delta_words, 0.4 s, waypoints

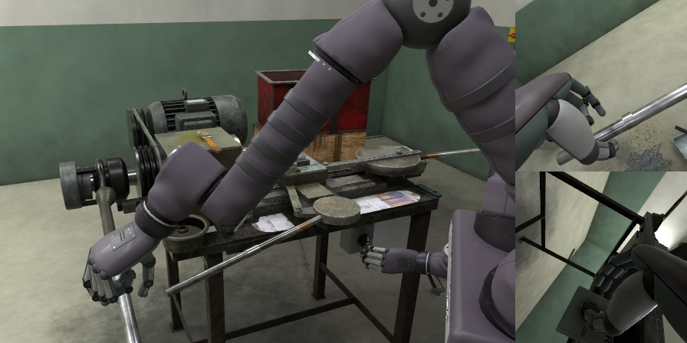R 365 758 1182, -37 21 90, -92 0 -38, 40, tips 15 15 139, 21 69 141, 4 69 140, -12 70 136, -27 73 121. L -215 457 595, -7 99 15, 93 1 37, 24, tips 15 -13 139, 15 -70 141, 7 -35 80, -9 -32 70, -22 -32 62. Camera 1439, 0 38 93, 100 0 0

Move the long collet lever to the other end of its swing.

R up 1 near 1 tipaway 0 close 1t500500500i500500500m500499500l500500500 L down 26 near 1 ccw 1 close 1t500500500i500499500m499500500r500500500l500500501
